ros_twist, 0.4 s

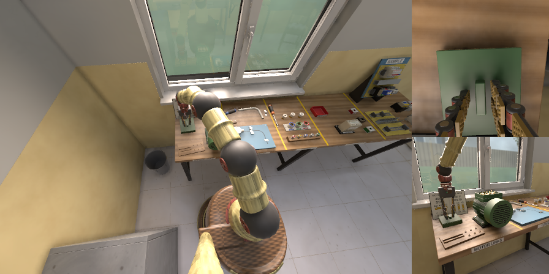R 735 262 48, 0 0 -100, -6 100 0, 30. Camera 46 187 950, 51 -6 -86, -11 -99 0

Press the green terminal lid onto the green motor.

twist: {linear: {x: 0.002, y: 0.001, z: -0.002}, angular: {x: 0.00, y: 0.00, z: 0.00}}
gripper: {position: 0.000}
